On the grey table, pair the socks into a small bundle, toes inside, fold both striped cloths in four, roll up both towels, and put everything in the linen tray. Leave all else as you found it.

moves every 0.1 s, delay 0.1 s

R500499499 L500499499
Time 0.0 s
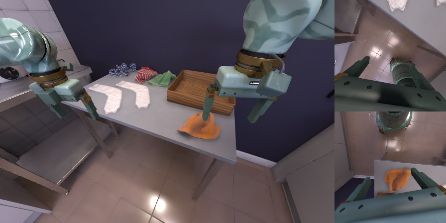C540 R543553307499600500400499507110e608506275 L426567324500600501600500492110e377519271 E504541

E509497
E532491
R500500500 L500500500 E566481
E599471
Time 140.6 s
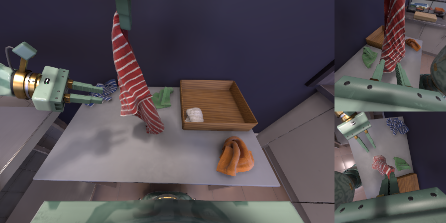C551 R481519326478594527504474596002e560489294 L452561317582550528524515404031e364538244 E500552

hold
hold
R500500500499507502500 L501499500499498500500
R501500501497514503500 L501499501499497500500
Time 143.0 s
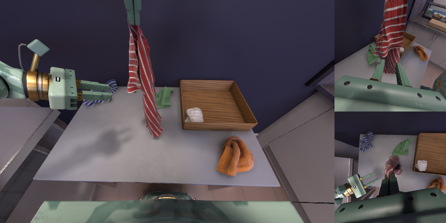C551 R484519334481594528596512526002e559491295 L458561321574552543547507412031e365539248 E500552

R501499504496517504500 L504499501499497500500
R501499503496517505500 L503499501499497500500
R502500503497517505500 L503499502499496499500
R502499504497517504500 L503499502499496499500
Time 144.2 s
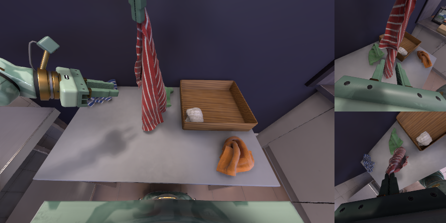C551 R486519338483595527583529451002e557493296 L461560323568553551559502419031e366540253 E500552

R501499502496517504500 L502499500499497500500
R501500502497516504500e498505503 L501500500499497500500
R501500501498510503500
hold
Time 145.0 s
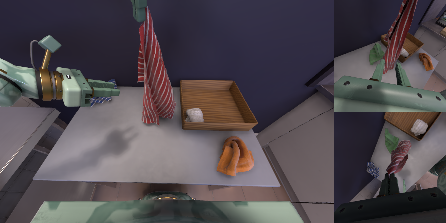C551 R486519340483595526563531429002e556494297 L462560324566553553563500422031e366540255 E500552

hold
hold
hold
hold
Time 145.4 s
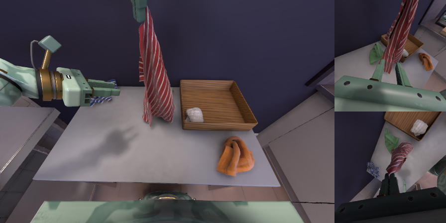C551 R486519340483595526563531429002e556494297 L462560324566553553563500422031e366540254 E500552

hold
hold
hold
hold
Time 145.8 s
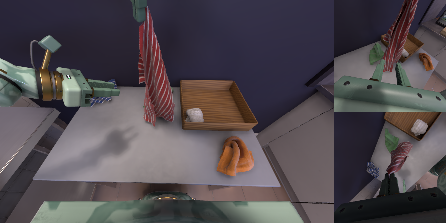C551 R486519339483595526563531429002e556494297 L462560324566553553563500422031e366540254 E500552

hold
hold
hold
hold
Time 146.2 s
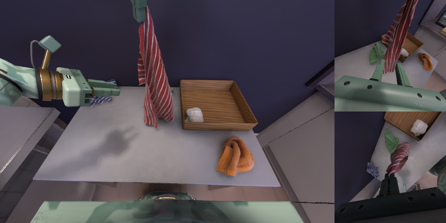C551 R486519339483595526563531429002e556494297 L462560324566553553563500422031e366540254 E500552

hold
hold
hold
hold
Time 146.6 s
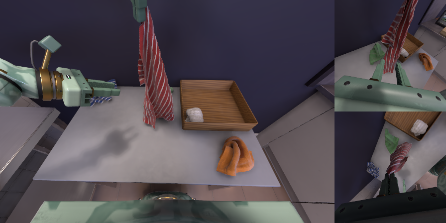C551 R486519340483595526563531429002e556494297 L462560324566553553563500422031e366540254 E500552

hold
hold
hold
hold
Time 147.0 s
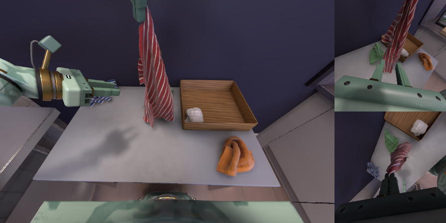C551 R486519340483595526563531429002e556494297 L462560324566553553563500422031e366540254 E500552

hold
hold
hold
hold
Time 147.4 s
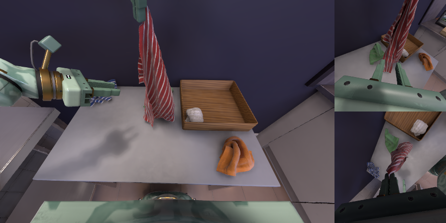C551 R486519340483595526563531429002e556494297 L462560324566553553563500422031e366540254 E500552

hold
hold
hold
hold
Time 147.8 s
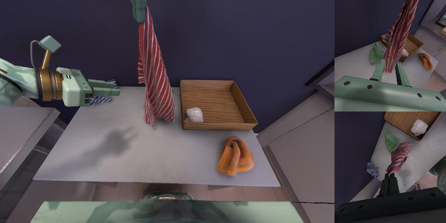C551 R486519340483595526563531429002e556494297 L462560324566553553563500422031e366540254 E500552

hold
hold
hold
hold
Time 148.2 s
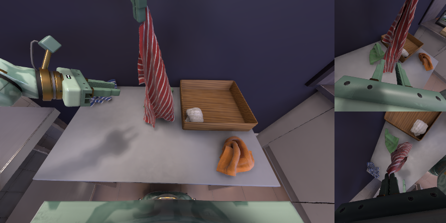C551 R486519340483595526563531429002e556494297 L462560324566553553563500422031e366540254 E500552

hold
hold
hold
hold
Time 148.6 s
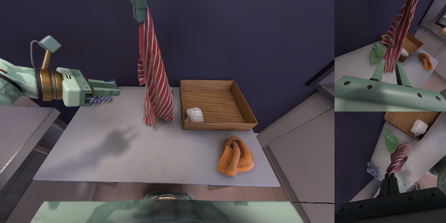C551 R486519340483595526563531429002e556494297 L462560324566553553563500422031e366540254 E500552

hold
L506500504500499500500
L512500509500497500497
L516500512500497500500
L517500513500497500500
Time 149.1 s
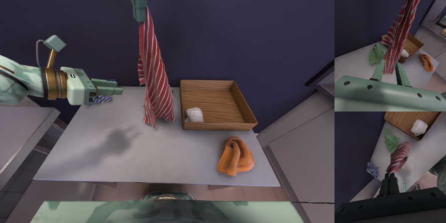C551 R486519339483595526563531429002e556494297 L465560325565554554565500424029e368541259 E500552

L517500513500497500500
L517500513500497500500
L516500512500497500500
L514500511501497500500e511500520
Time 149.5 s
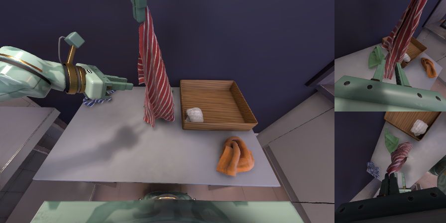C551 R486519339483595526563531429002e556494297 L472560331562554557568499426028e373543270 E500552

L510501509
L509502507
L508504507
L507506507
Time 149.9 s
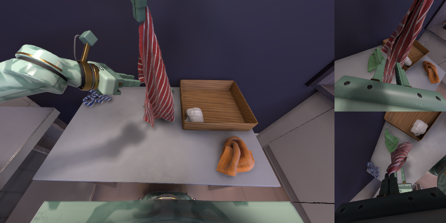C551 R486519339483595526563531429002e556494297 L477561335561553559570500428028e377543277 E500552

L506506506
L506506505
L505505504
L504505503
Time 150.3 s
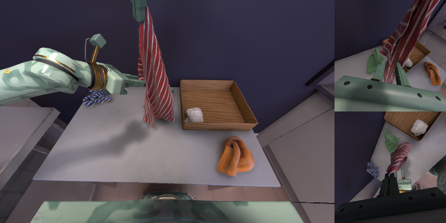C551 R486519339483595526563531429002e556494297 L479563338561553559570500428028e379545280 E500552

hold
hold
hold
hold
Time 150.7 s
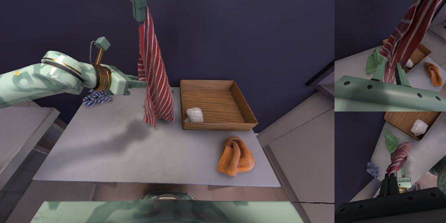C551 R486519339483595526563531429002e556494297 L480565339561553559570500428028e380546281 E500552

hold
L500499500500500500490
hold
hold
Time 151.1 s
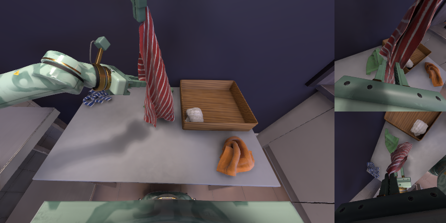C551 R486519339483595526563531429002e556494297 L480565339561553559570500428017e380546281 E500552

hold
L501500499500500500491
hold
hold
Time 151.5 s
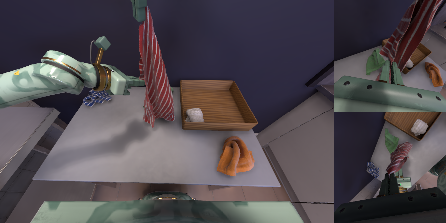C551 R486519339483595526563531429002e556494297 L481565339561553559570500428007e380546281 E500552

L500499500500500500495
hold
hold
L500500499
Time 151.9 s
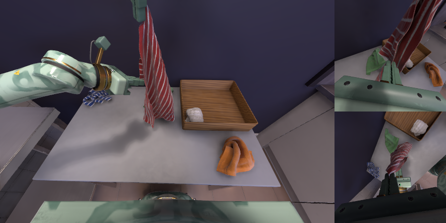C551 R486519339483595526563531429002e556494297 L481565339561553559570500428002e380546281 E500552

hold
hold
hold
R500499498501493499500 L495497499500501502500
R500500498503486497500 L490494498500503504500
